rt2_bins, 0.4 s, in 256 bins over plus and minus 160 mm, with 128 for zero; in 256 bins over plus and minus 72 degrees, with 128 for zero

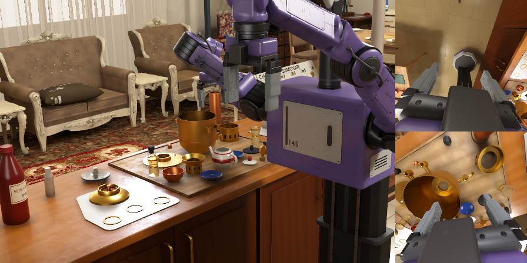R -141 -672 1129, 0 0 -100, -97 25 0, 94. L 561 170 1409, 0 0 -100, 0 -100 0, 94. Base. Camera 1374 908 1684, -64 -71 -29, -73 68 -3

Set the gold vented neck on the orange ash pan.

0 116 125 126 128 128 126 0 128 128 128 128 128 128 0 128 128 128
